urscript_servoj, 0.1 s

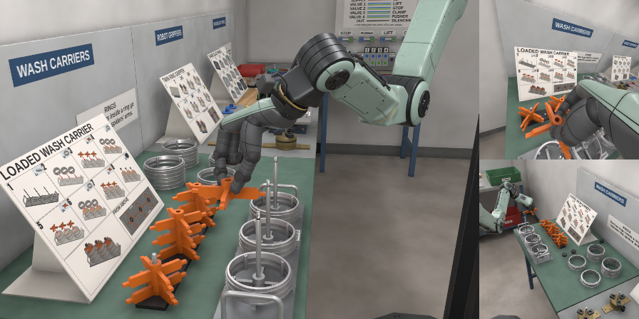R joints -58 35 82 -41 -101 94, 546 484 240, 24 26 -94, 73 -69 0, 8, tips 20 37 148, 21 74 150, 8 54 76, -13 51 68. Torso joints 777. Base. Camera 409 1183 543, 16 -92 -35, -99 -16 -2
servoj([-1.0128, 0.6043, 1.4322, -0.7141, -1.7661, 1.6480])
rq_move(237)
set_thumb([0.020, 0.037, 0.148])
set_index([0.021, 0.074, 0.150])
set_middle([0.008, 0.054, 0.076])
set_ring([-0.013, 0.051, 0.068])
set_torso([0.777])
set_base([0.000, 0.000, 0.0000])

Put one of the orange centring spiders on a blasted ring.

servoj([-1.0331, 0.6093, 1.4145, -0.7354, -1.8100, 1.6912])
rq_move(255)
set_thumb([0.021, 0.048, 0.145])
set_index([0.023, 0.063, 0.147])
set_middle([0.008, 0.053, 0.077])
set_base([0.000, 0.000, 0.0003])
